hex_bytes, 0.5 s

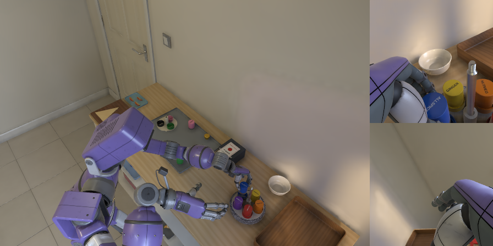R 71 808 487, 66 49 57, 67 -4 -74, 96, tips 15 -12 123, 21 106 124, 4 106 125, -13 107 122. L 275 1204 783, 17 94 -31, -87 0 -49, 35, tips 15 -18 125, 23 -68 125, 6 -68 125, -10 -43 56. Base. Camera 1324, -1 69 72, 100 2 0

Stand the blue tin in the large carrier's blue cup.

8008008008008008000008008008008008008008008008008008008007887F59C4800800800C97800800800800800800800800800800800800800800800
